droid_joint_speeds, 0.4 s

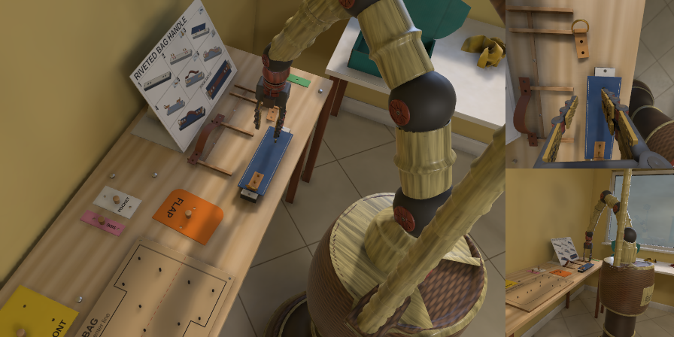R joints 14 31 19 101 1 29 -132, 569 -127 78, 0 1 -100, -88 -47 0, 50. Torso joints 266. Base. Camera -32 624 1172, 38 -45 -81, -69 -72 7

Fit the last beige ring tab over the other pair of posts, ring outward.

[0.22, 0.34, -0.12, -0.47, -0.01, 0.23, -0.37, 0.62, 0.000, 0.000, 0.000, 0.000]
